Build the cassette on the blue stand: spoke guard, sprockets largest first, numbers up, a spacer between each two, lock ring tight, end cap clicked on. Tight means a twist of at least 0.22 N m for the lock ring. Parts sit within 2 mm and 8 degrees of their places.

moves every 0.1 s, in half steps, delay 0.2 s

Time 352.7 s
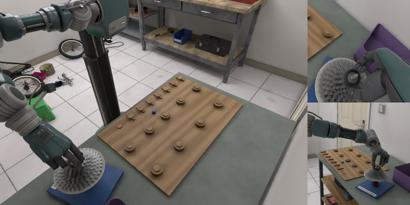C542 R435628335505600506588498453044t515518625i524576625m506576626r490541565l478539559e364560408

R501498502492400493500
R500500504494420496500
R499500507497460499500
hold
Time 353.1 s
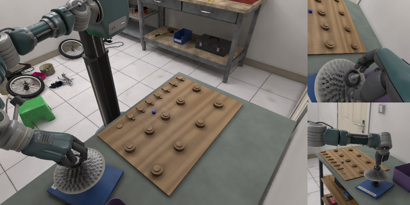C542 R436627335506600505599493512044t515518625i524576625m506576626r490541565l478539559e375572400

hold
hold
R501500502
hold
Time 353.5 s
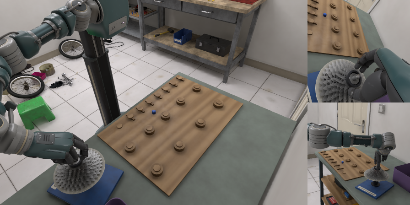C542 R435627335506600506595493529044t515518625i524576625m506576626r490541565l478539559e380575397

R502506504
R502512504
R502510504
R500504504
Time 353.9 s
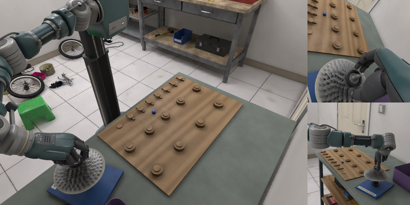C542 R436629335506600506595493529044t515518625i524576625m506576626r490541565l478539559e380576397

hold
hold
hold
hold
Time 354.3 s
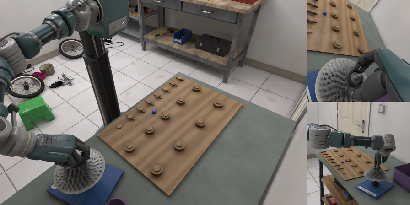C542 R436630335506600506595493529044t515518625i524576625m506576626r490541565l478539559e381576397

Rt500507500i500495500m500494500
R500500504
Ri500498500m500499500
R499502503500498500500t500506499m500498499
Rt501508498i500498499m500497498r500500497l501500497
Ri500496499m500495498
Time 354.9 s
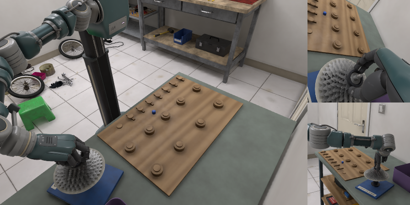C542 R436630335506600506595493529039t515521625i524574626m506575626r490541565l478539559e381576397

Rm500495499r500500497
R500500504t500508499r500500497l500500498
Rl500501498
Rr499501498
Rr499501498l500501498
